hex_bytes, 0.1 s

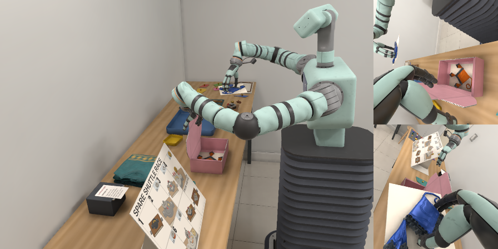R 197 497 1570, 0 100 1, -73 1 -69, 60, tips 12 6 104, 17 78 105, 4 80 106. L -14 555 1250, -31 93 20, -71 -8 -70, 68, tips 13 1 104, 17 -79 105, 4 -79 105. Base. Camera 821, -3 40 92, 100 6 0

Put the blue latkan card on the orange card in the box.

8318D38C98057E283F6FF8008008008008008008008008007F481382D80080080027C800800800800800800800800800800800800
